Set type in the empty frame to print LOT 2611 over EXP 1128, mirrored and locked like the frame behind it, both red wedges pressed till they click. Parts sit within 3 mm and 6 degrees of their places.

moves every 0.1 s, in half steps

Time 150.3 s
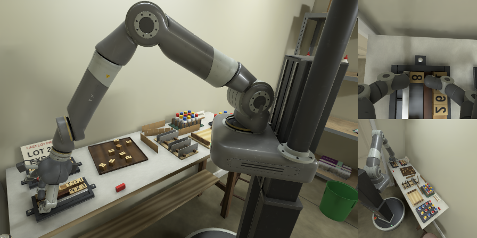C523 R388634375463590476437495578024t500475657i530619662m500522660r470618662e474494395

R500494500r500501500
R503488505t500501501i500502498m500501500r500503498
R507482514501496497500i500504497r500503497
R519474540505490496500i500504496r500504497
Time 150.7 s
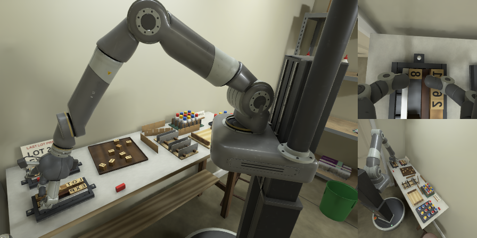C523 R389631378464590476435495576024t500475658i530621661m500523660r470621660e475492395

R535472563505484493500i500505496
R546474587507478492500r500503498
R553482601511474490500i500502498
R555490606513472489500
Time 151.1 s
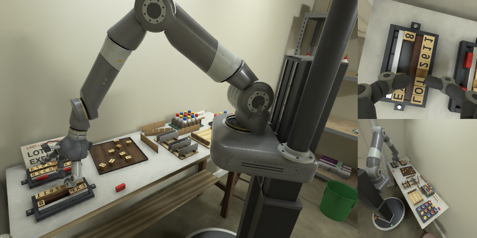C523 R400626397473594477423494564024t500475658i530624657m500523660r470624658e479485403

R557498606513472489500
R555502606513474489500r500502498
R554506603513474489500e505494529
R551512593512476492500e500500524
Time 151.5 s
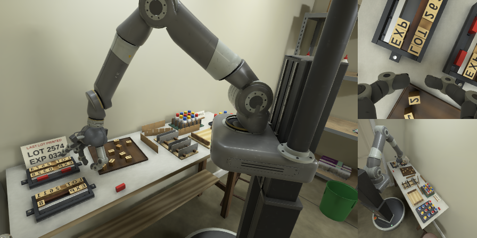C523 R413627419484597482412494546024t500475658i530624657m500523660r470623659e481482412

R543516579511478495500e499502525
R532514558509484496500e497504521
R520510537506492495500
R510506515504496498500
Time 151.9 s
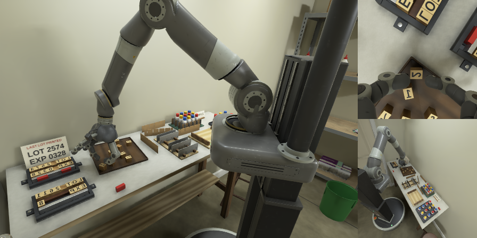C523 R419630430488598485407494537024t500475658i530624657m500523660r470623659e481482416

R502502504
hold
hold
R500506500
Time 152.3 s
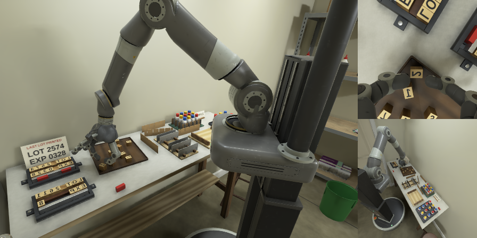C523 R419630431488598486407494536024t500475658i530624657m500523660r470623659e481482417

R500514500
R500520500
R501520497
R501514497
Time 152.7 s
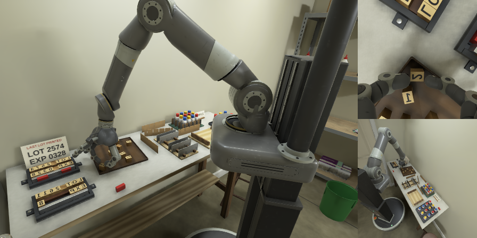C523 R419634430488598486407494536024t500475658i530624657m500523660r470623659e479484417

R500508500
hold
R500502500
hold
hold
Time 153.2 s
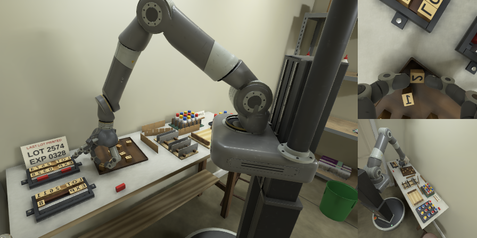C523 R419635430488598486407494536024t500475658i530624657m500523660r470623659e479485418

Rt500504500m500495500r500502498
Rt500505500
Rt500500499m500499499
Rt500501499i500497503m500499499r500501499
Ri500495504r500499500
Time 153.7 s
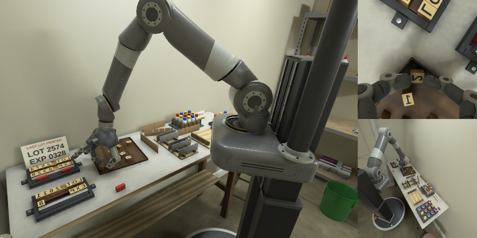C523 R419635431488598486407494536019t500478658i530624657m500520660r470622660e479485418

Ri500494505r500499501
Ri500495504
R500492500
R500484500r500501499
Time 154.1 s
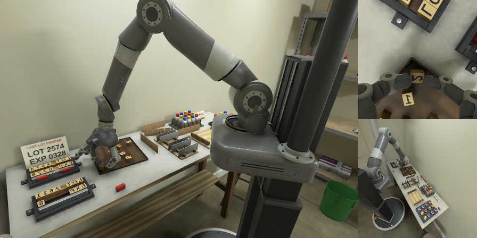C523 R419634431488598486407494536018t500478658i530618663m500520660r470620661e479485418

R497474493500502500500i500499501
R490466480499506498500
R479464457500512500500r500499501
R467470436500518500500r500498501
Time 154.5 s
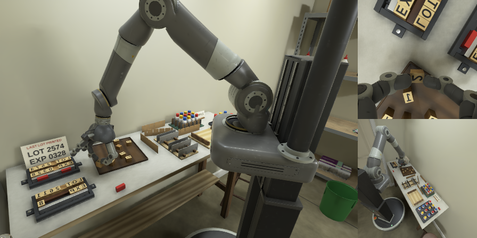C523 R417628426487598486409494541018t500478658i530617663m500520660r470620661e481481412

R459478415500522500500r500499501
R452486405500524500500
R451494402500526500500r500498501
R451500402500528500500r500500499
